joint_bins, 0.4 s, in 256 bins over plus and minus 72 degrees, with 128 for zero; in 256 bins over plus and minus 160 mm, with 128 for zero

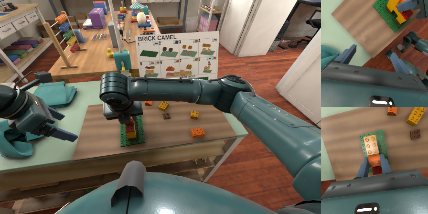R joints 73 7 -80 100 54 -99 85, 438 50 817, 35 1 -94, 3 -100 1, 31. L joints 69 71 -63 127 89 -79 -1, 394 232 870, 20 -28 -94, -82 -57 0, 100. Torso joints 276. Base. Camera 108 -14 1205, 68 -12 -72, -17 -99 0

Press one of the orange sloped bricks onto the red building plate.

129 128 129 128 129 127 127 104 128 128 128 128 128 128 128 231 128 128 128 128
